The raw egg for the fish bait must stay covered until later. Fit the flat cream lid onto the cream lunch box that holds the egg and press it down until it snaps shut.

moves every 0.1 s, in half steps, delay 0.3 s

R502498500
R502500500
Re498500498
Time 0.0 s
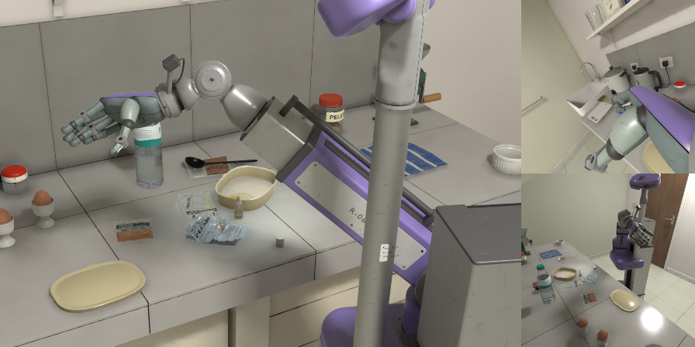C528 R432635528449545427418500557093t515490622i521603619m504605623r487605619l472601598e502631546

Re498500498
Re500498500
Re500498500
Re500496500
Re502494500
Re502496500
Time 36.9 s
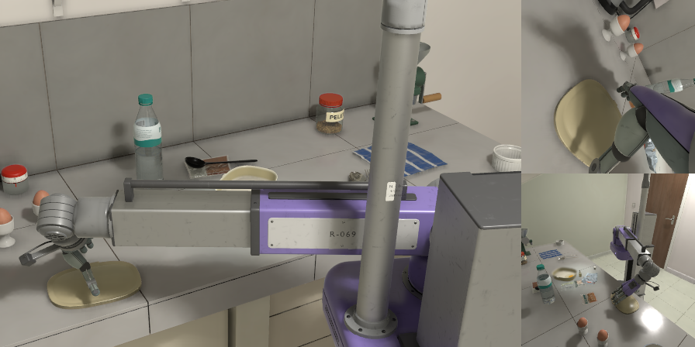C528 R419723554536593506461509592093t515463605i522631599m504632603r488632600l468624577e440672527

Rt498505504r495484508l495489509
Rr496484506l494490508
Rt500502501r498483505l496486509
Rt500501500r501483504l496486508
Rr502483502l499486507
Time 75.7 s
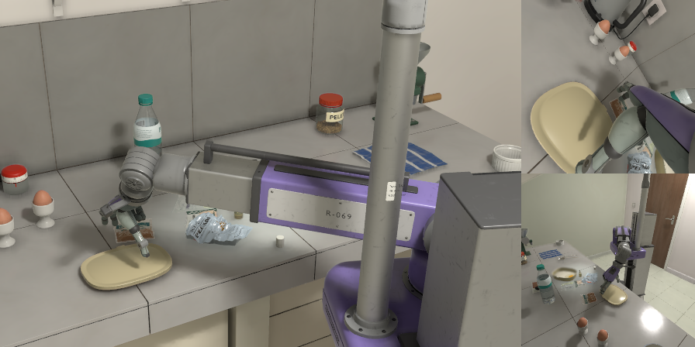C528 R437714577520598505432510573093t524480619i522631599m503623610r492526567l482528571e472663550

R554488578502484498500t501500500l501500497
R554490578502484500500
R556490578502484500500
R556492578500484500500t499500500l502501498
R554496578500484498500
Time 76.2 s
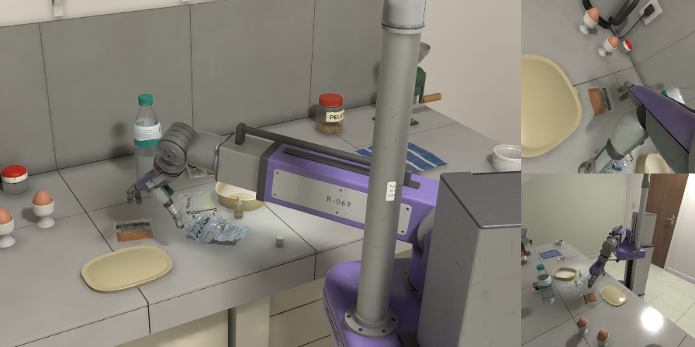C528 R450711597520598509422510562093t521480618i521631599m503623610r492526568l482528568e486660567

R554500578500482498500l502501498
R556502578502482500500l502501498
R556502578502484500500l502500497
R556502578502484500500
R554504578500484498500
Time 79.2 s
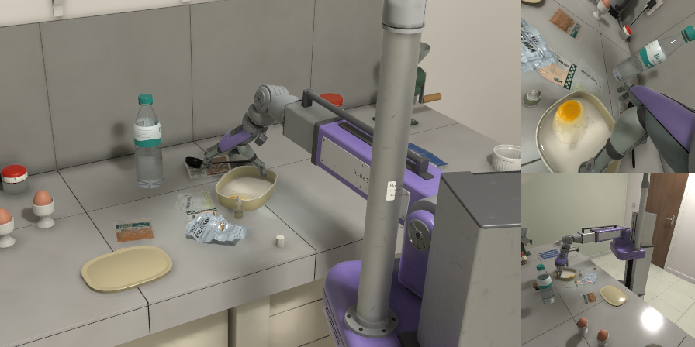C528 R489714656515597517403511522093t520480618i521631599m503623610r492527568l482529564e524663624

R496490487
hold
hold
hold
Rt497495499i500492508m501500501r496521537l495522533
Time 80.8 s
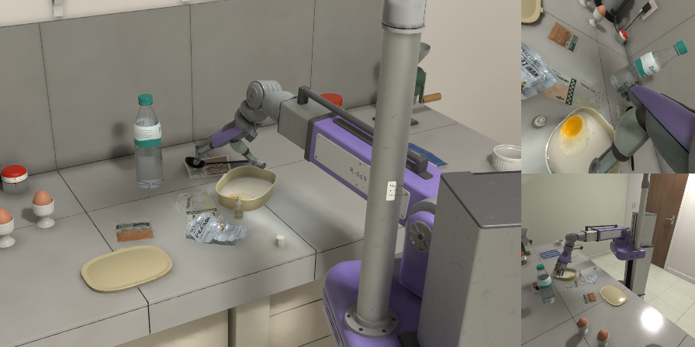C528 R485709649515597516404510527093t515464605i522631599m504632603r488631600l468623578e521658617

Rt497504504r497485508l499493507
Rt497505504r495484507l495490509
Rt499505503r496484506l493492506
Rt500504502r499484505l496486509
Rr501484503l496486508
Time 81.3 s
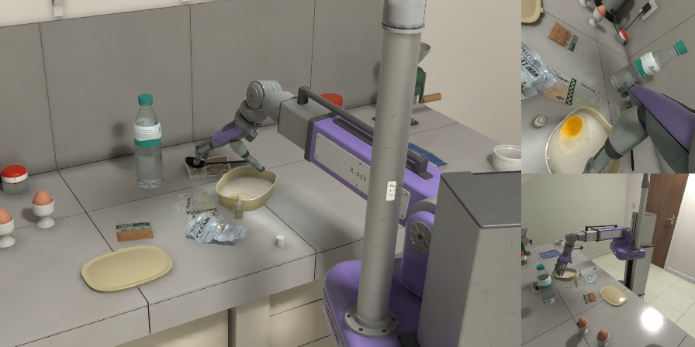C528 R485709649515597516404510527093t518468613i522631599m504632603r485617610l466615588e521658617

Rt501500500r502484502l499486507
Rt500499500r502484501l502487506
Rt500499500r502484500l505487505
Rt500501500r502484499l505487504
Rr502484497l505487503
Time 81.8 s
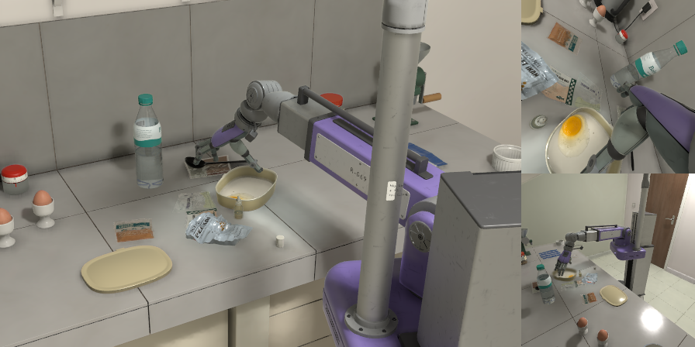C528 R485709649515597516404510527093t517473616i522631599m504632603r483592617l458595601e521658617

R498498498500502500500t500500499r502485496l506487502
R490498483500504500500t500503501r502485495l506487501
R479498463502508500500t500504501r502486494l506487500
R464500439502514500500t501505501r502486493l505487499
R450500421500518502500r502487492l505487498
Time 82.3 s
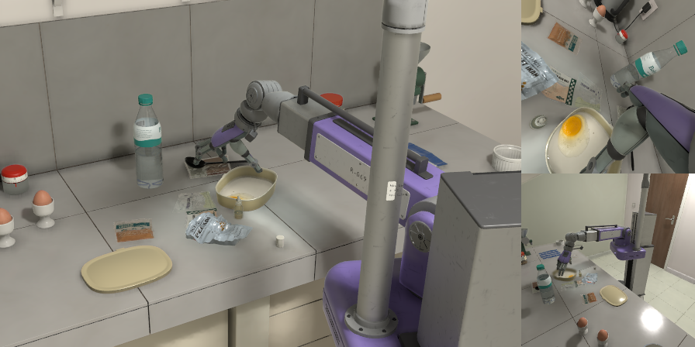C528 R485709649515597516404510527093t518474617i522631599m504632603r486567615l466575608e520658617

R444500410500520502500r502488491l505487497
R444500408500520502500r502489491l505487496
R444500408500518502500r501490490l505488495
R446502410500518502500r501490489l504491496
R444502410500520502500r501491489l503494497
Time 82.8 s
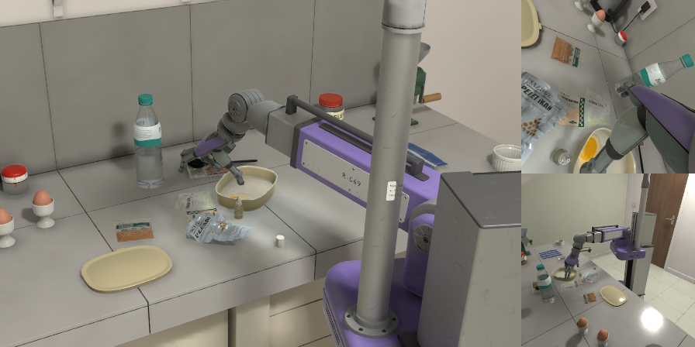C528 R475709634517597515408510539093t518480618i521631599m504632603r489545604l474554606e512659602

R444504411500520502500r501492488l502497497
R444506411500518502500r501493488
R446508410498518502500r501494488l501499498
R446508410498520502500r501497490l501497497
R446510410500520502500r500499492l502496496
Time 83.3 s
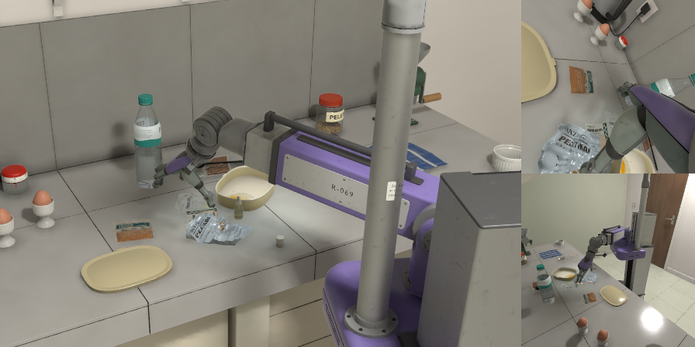C528 R461710611518598512416509554093t518480618i521631599m504632603r491530587l480540600e499660580

R444514411500520502500r500501494
R446520412500518502500r500501495l502497496
R445524414500518502500r500501496
R449530418500518502500l501498496
R460536436498514502500l501498496
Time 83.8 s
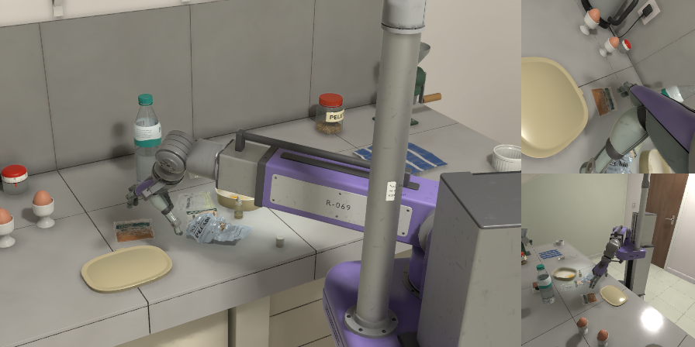C528 R447713588519598509426508567093t518480618i521631599m504632603r492525572l481536596e485662560

R474542456498510502500l502498496
R485540474l502498496
R492534485l501498496
R497520495500502502500l501498496
Rl501498496
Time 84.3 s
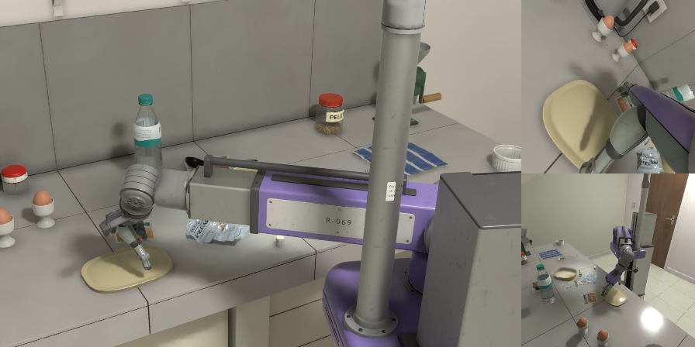C528 R436721571519598506436507576093t518480618i521631599m504632603r492526568l482532590e472669545

R502500500500500500500l501499496
Rl501499496
Rl501499496
R502502500l501500498
R502510498500502500500l501500498
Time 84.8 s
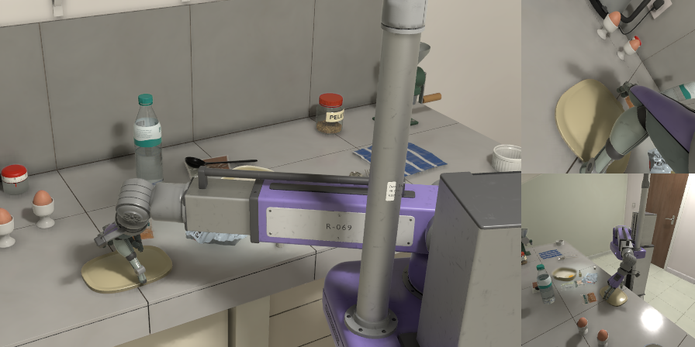C528 R435726569518598506437507577093t518480618i521631599m504632603r492526568l483529584e471673543

R503516496l501500498
R500514498500502502500
R500508502l501499498
R499506504498500500500l501499498
R499504504496500497500
R500504502496500497500l501500498
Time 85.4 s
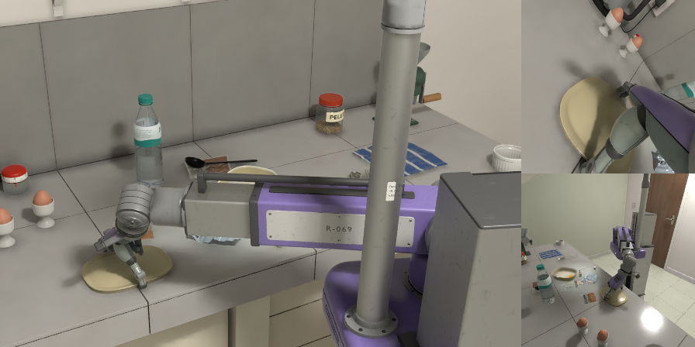C528 R435729568518598506438507578093t518480618i521631599m504632603r492526568l483529580e471675542

hold
Rt501501500l501500498
Rt502501500l501500498
Rl501500498
Rt502501500l501500498
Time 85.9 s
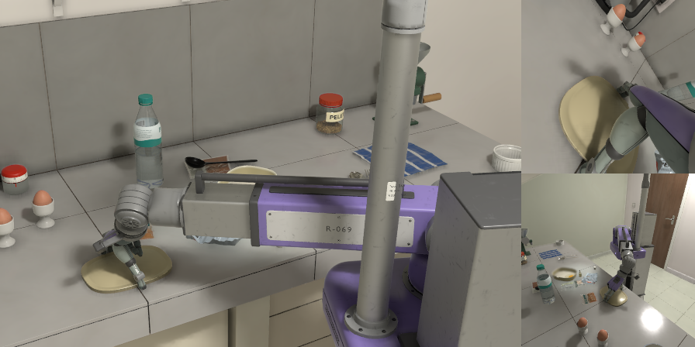C528 R434730569519598504438509578093t519480618i521631599m504632603r492526568l483528578e470676544

Rl501500498
Rl502500498
Rt502500501m500498503l502500497
hold
Rt502500501m499497503
Rt501499500m498497503l501500498
R502500500500500500500m497498502l501500498
Rt501500499m499494503l501500497
Rm501494503
Rt502501500
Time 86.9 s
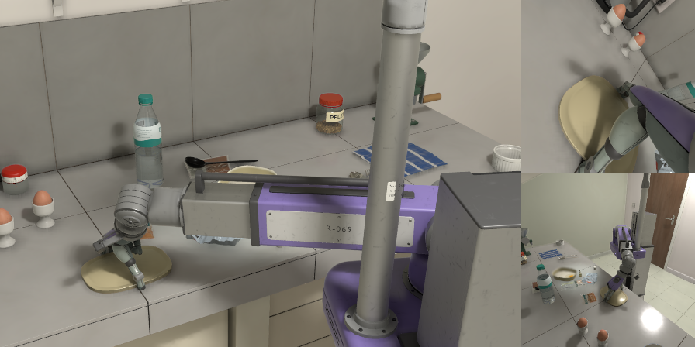C528 R434730569519598504438509578093t520480618i521631599m503630606r492526567l483528575e470676544

Rt504502500l502500497
R502500500
hold
Rl502500497
hold
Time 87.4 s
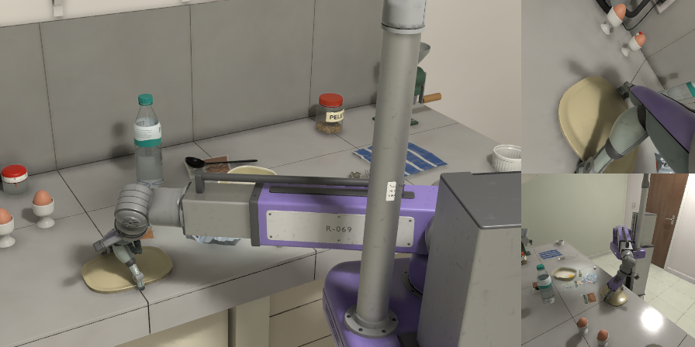C528 R434730569519598504438509578093t523479617i521631599m502628608r492526567l482528573e470676544

hold
R502498500
hold
R502496500
R502494500
R502492500
R500492502t494500500l502500498
R500490502t494499501
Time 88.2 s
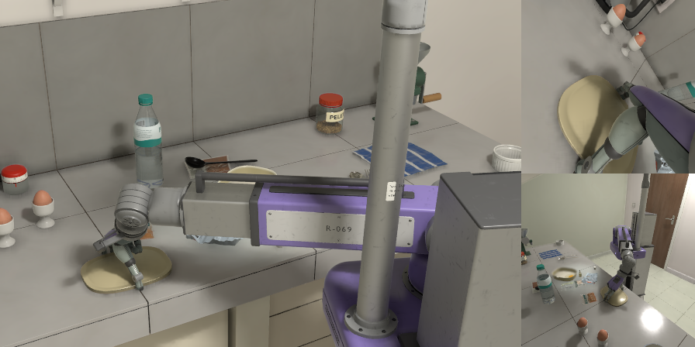C528 R435730569519598504438509578093t525480617i521631599m502628608r492526567l482528571e470676544

R502490500t496499501
R502488500t500500501
R502486500t499503501l502500498
R502484500t497502500
R502484500t499501500
